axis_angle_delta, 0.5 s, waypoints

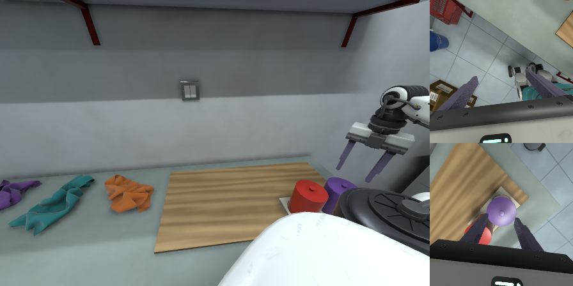R 29 -683 230, 0 0 -100, -99 10 0, 70. L 330 300 411, 0 0 -100, 0 -100 0, 128. Base. Head -47 31. Camera 131 -66 580, 58 -63 -51, -74 -68 0

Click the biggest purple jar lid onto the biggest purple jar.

right position: 0.0 0.0 2.1; rotation: 0.77 0.64 0.06 0.1
left position: 0.0 0.0 0.0
base: 0.0 0.0 0.0
